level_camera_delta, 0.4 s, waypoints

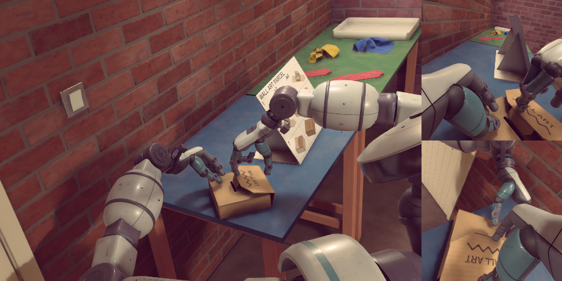R 30 749 1156, 0 100 0, -99 0 15, 50, tips 21 9 153, 22 106 155, 9 54 93. L -80 768 1176, 66 75 -4, -14 6 -99, 9, tips 21 -43 153, 30 -73 154, 6 -73 155. Base. Camera 847, -6 47 88, 99 13 0

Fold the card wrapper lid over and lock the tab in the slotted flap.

R496504501500500500501t500500500i500500499m500500500 L501517499499500499507t500500500i500499500m498489506 B500500500
